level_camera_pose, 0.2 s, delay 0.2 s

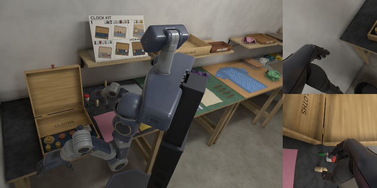R -168 882 1051, 1 87 50, -100 0 2, 22, tips 15 21 124, 15 73 125, 7 44 74, -10 40 66, -21 39 60. L -241 801 481, 0 100 1, 100 0 6, 96, tips 15 12 123, 21 -106 124, 4 -106 125, -13 -107 122, -28 -104 102. Base. Camera 996, 9 59 80, 99 -15 0
R458721513501587550400500502022t500500500i500500500m500500500r500500500l500500500 L440700370500600501600500506096t500500500i500500500m500500500r500500500l500500500 B500500500

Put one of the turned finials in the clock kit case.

R464723533503584553400500505022i500499500r500499500
